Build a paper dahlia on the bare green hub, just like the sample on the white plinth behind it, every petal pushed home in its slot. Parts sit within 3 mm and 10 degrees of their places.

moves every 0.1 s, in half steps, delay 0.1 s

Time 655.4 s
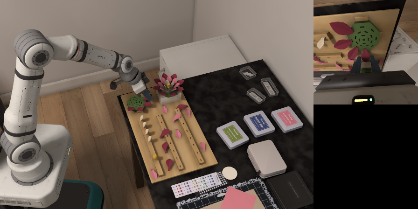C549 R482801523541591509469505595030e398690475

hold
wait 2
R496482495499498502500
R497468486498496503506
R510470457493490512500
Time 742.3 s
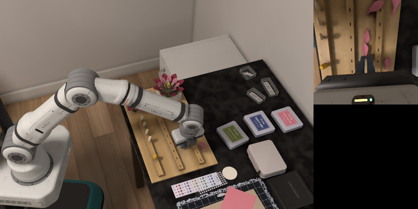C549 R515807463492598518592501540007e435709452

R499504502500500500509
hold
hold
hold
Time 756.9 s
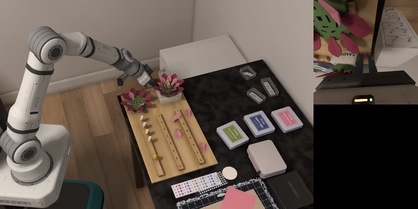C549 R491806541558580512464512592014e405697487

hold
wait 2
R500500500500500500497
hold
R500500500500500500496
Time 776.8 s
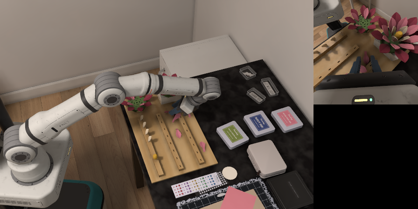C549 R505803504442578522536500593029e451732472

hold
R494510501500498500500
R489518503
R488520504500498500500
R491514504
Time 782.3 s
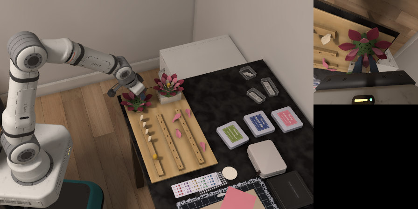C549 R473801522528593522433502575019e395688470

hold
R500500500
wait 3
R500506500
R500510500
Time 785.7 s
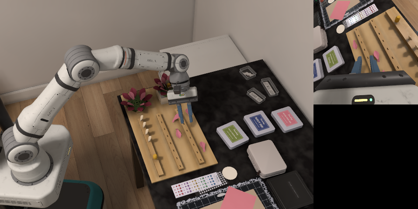C549 R523796479514578439401513494023e437717481

R550532454469484519500
R531528465482492510500
R517522477491496504500
R505510489
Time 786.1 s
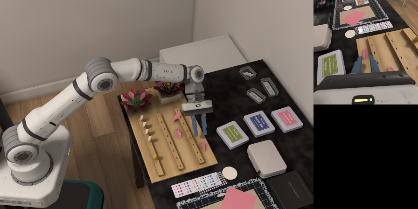C549 R533802469512567427401499483023e445728482

hold
hold
hold
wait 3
R501508491502500501500
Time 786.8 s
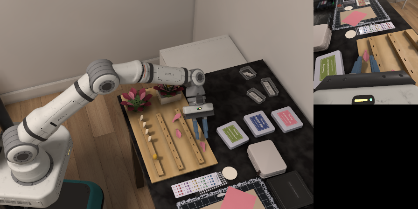C549 R533803468513566426402499483023e445728482

R501516484
R502516482503500499500
R502512485
R502508489
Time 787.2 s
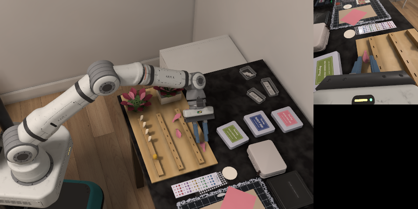C549 R534806465513568427402499482023e446728480

R501508494
hold
R499500497
R498498499500500500497
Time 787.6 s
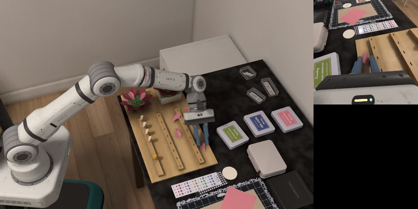C549 R534807464513568427402499482023e446728480

hold
R500500500
R500500500500500500497
R500500500
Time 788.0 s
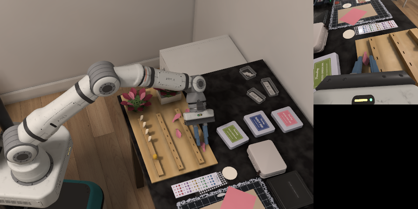C549 R534807464513568427402499482021e446728480

R500500500500500500497
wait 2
R496484507501498503500
R489466514503496507500
R470448526508490514500
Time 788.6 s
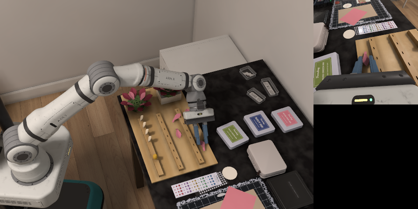C549 R533804466512569428402497481020e445726480

R452438536512484522500
R434434548517478530500
R424440556521472534500
R416456563526468538500
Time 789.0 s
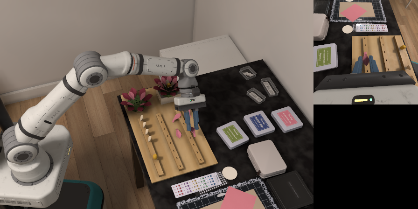C549 R520791476508579439409481464020e433713479

R409470566528464539500
R406482566529460537500
R404490570530460535500
R404496570533458535500
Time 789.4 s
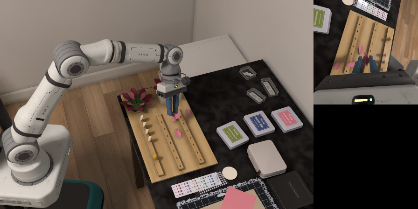C549 R500786490500591458430470435020e420702477

R404502570534456533500
R405506568534456528500
R404510570535456524500
R407520569536456522500
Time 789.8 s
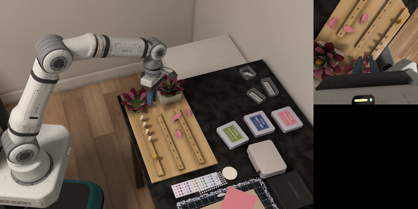C549 R480787505491598480462478410020e409695475

R412528565535458520500
R425534555531464515500
R440534543526470511500
R464534527516482508500
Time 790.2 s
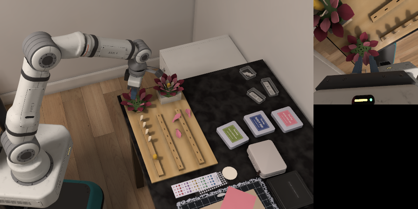C549 R463793517483599498489496401020e403692475

R485530512508494503500
R495518504
hold
hold
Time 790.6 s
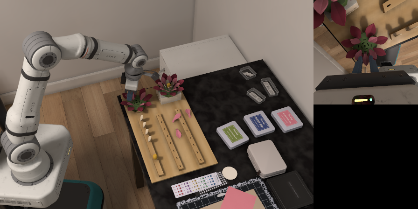C549 R461798519482598501492500400020e403692475

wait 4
R501502498503504502500
R501502498505510503500
R501502498505508503500
R500502500
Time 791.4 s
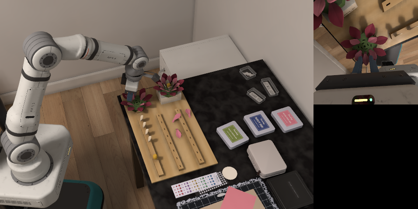C549 R462798518481598504488502401020e404692474

R500504500
R500504500
R500504500
R500506500
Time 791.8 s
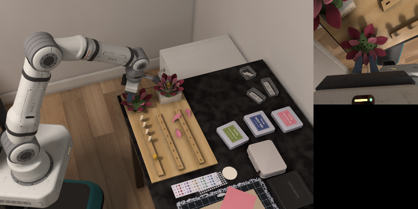C549 R462799518480598505487503401020e404692475

hold
hold
hold
hold
hold
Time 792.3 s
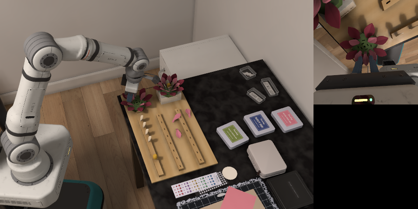C549 R461799519480598505487503401020e404692475

R500500500
R500496500
R500494500500500504500
R500494500502500508500
R502498501503500507500
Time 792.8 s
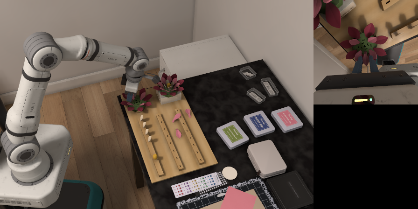C549 R461798519479598505487502401020e405693475

hold
hold
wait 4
R498502499500502500500
R498504499498504499500
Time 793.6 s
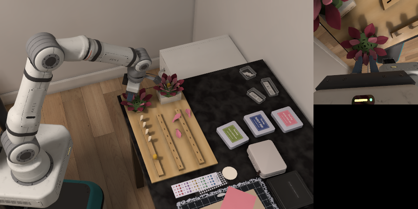C549 R461798519476597506487503401020e406693475

hold
R500504500
R500504500
R500506500
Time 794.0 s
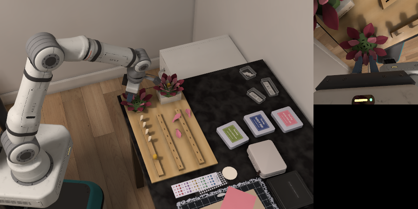C549 R461799518477597506486503401020e406693475

hold
hold
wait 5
R501500498
hold
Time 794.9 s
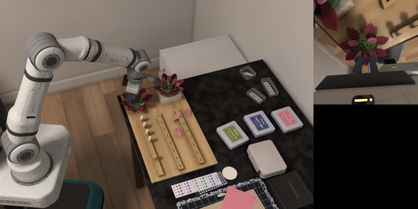C549 R461800518477597506486503401020e406693475

hold
R500500500500500500503
hold
hold
R500494500
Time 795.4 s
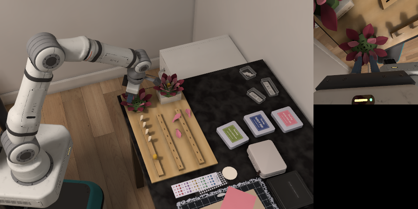C549 R461800518477597506486503401023e406693475

R503488499500500500497
R503490499
hold
R500500500500500500497
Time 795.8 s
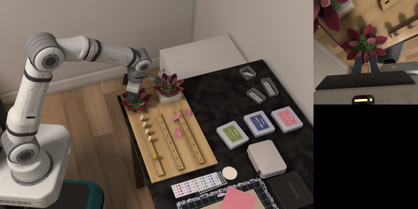C549 R462798518477597506486503401020e406693475

R498500499500500500497
hold
R500498500500500500497
hold
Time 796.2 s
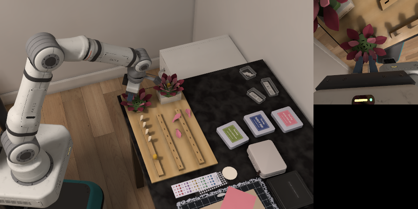C549 R462798518477597506486503401017e406693475

R500500500500500500497
hold
R500500500500500500497
hold
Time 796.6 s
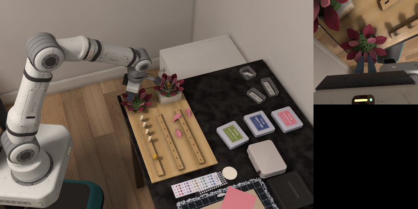C549 R462798518477597506486503401007e406693475

R500500500500500500497
hold
hold
R500506500
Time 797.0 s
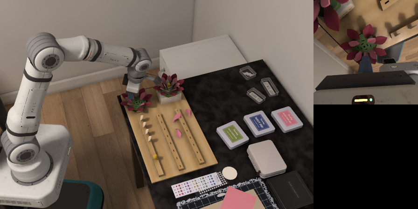C549 R462798518477597506486503401000e406693475

R500512500
R500512500
R500508500
hold
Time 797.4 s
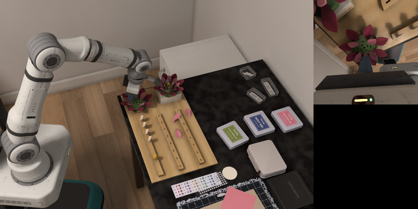C549 R462800518477597506486503401000e407693475

R500502500
hold
hold
R502484497
R507468488498504499529
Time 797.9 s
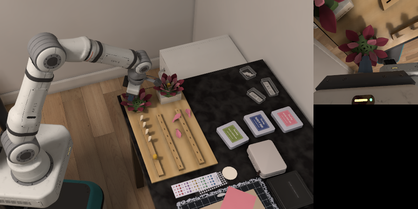C549 R462800518476597506486503401000e406693475

R524462461495516497500
R547468437492530495500
R571478431488544493500
R589486438486554491500
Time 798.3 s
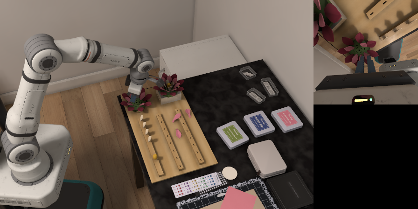C549 R469793509480598505470499405018e406692470

R604494452485560490500
R612500469486564489500
R616508488487566487500
R616512500487566487500
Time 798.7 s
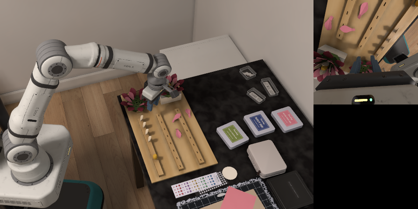C549 R492792499489599502431494428029e419699470

R611518522490560486500
R601524542491554487500
R581528551495544490500
R561532550496532491500
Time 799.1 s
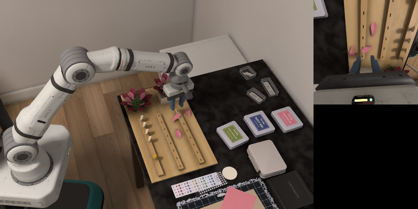C549 R515796505497600497407496465029e433712477

R536530532499518494500
R515528517500506496500
R504516505
hold
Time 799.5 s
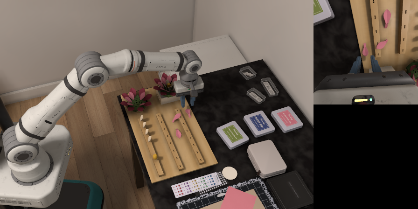C549 R521803510500600496403499476029e437717480

R499502502500500500500
R499500502
hold
hold
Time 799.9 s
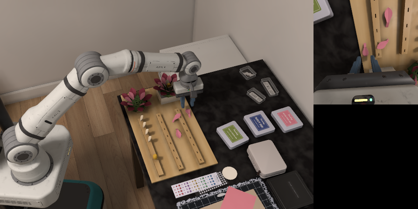C549 R521803510500600496403499476029e437717480

hold
R500512500500502500500
R500522500498502499500
R501524498
R500518500
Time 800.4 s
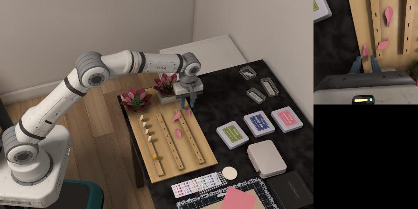C549 R521805510500600496403499477029e438718480

R499514497
R498510499
hold
hold
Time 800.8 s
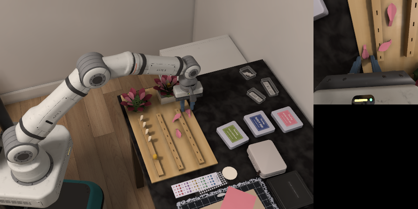C549 R521809510501600496403500477029e438719481

R500498500500500500497
hold
R500500500500500500497
hold
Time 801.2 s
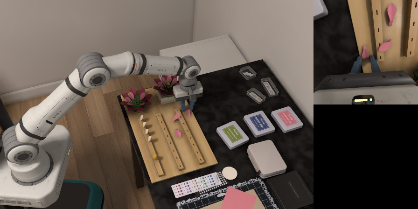C549 R521809510501600496403500477023e438719481

R500500500500500500497
hold
R500500500500500500497
hold
R500498500500500500497
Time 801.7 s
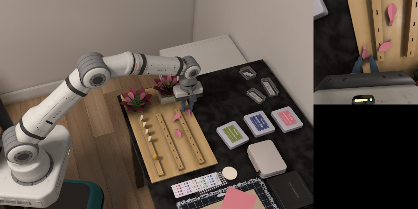C549 R521809510501600496403500477020e439719481

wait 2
R500500500
hold
R500498500
R497484501
R496464502502502501500
R491438504504502500500
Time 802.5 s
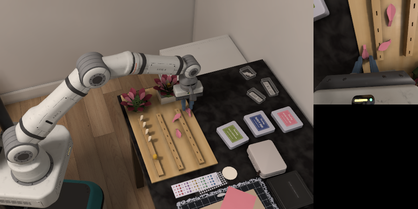C549 R521807510500600496403499477020e438719481

R485418505508502498500
R473404509514504500500
R459404512523506500500
R435422521537510502500
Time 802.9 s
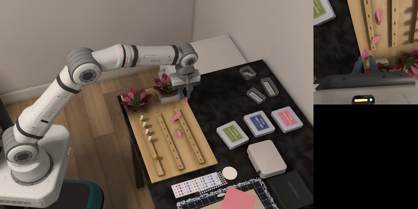C549 R517789512501600504402502479020e432711478

R414444528548512502500
R399468533554514503500
R394486537558514506500
R391500538561514508500
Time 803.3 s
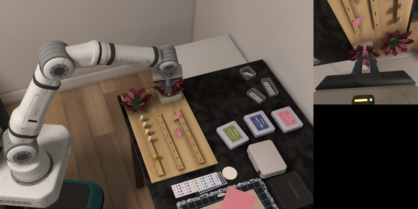C549 R495778520502590544401506492020e410693466

R393510535561512508500
R402528533556512509500
R414546528549510509500
R441560519535506508500
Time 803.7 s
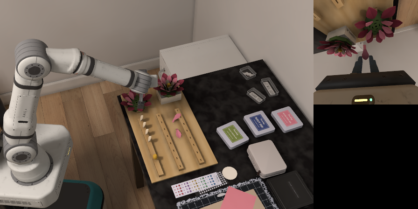C549 R474783527503565576400502503020e400688462

R466564509521502504500
R485554505
R493538503502500501500
R497518501
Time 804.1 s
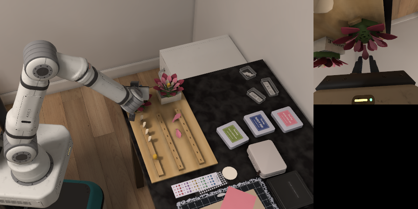C549 R469794528503557582400500504020e406691463

hold
R500500500
hold
hold
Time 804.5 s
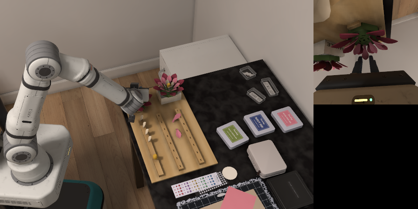C549 R469795528503558582400499504020e407691463

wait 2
R498500499502498501500
R497502501502496501500
R499504502502496501500
R499504502
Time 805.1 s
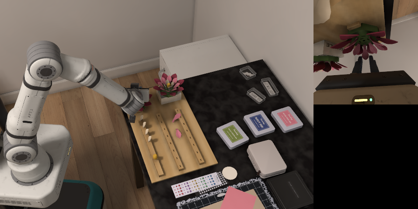C549 R469796529501557582400499502020e408692464

R500504500
R500504500
R500504500
R500504500
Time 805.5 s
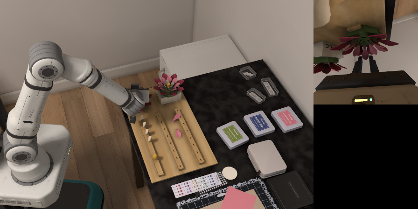C549 R469796529501557582400499502020e409692464

R500504500
hold
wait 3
R500502500
R500504500497500501500
